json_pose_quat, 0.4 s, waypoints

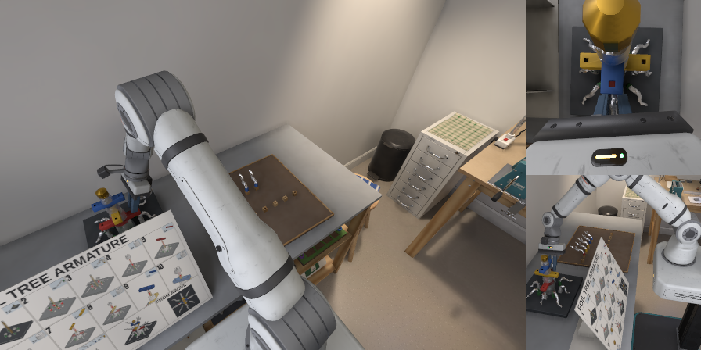R 643 169 113, -4 41 -91, 100 10 1, 13. Base. Camera -10 104 781, 57 -39 -72, -57 -82 0
{"arm": {"position": [0.643, 0.169, 0.113], "rotation": [0.153, -0.656, -0.725, -0.142], "gripper": 0.013}, "base": [0.000, 0.000, 0.000]}

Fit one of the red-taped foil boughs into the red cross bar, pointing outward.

{"arm": {"position": [0.643, 0.169, 0.107], "gripper": 0.025}}
